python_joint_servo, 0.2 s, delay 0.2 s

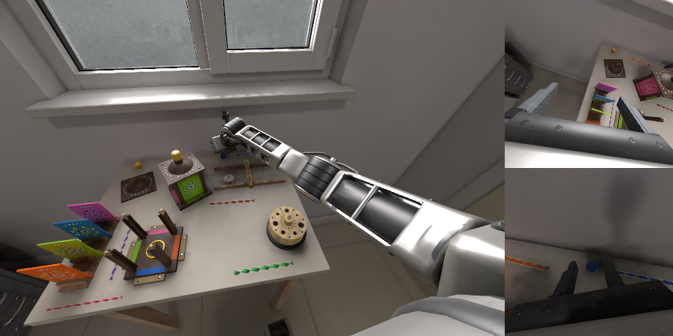R joints 61 2 -50 44 -148 51 17, 706 -44 54, 64 20 -74, 30 -96 0, 43. L joints 69 107 -57 128 -95 60 -152, 392 420 255, 64 1 -77, 2 -100 0, 110. Torso joints 421. Base. Camera 120 -21 473, 71 -18 -68, -25 -97 0
right.servo_j([1.065, 0.041, -0.877, 0.769, -2.586, 0.890, 0.298])
right.gripper.move(0.043)
left.servo_j([1.196, 1.868, -1.002, 2.230, -1.666, 1.041, -2.651])
left.gripper.move(0.110)
torso.move(0.421)
base.move(0.000, 0.000, 0.000)

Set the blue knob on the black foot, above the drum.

right.servo_j([1.062, 0.033, -0.877, 0.741, -2.580, 0.868, 0.284])
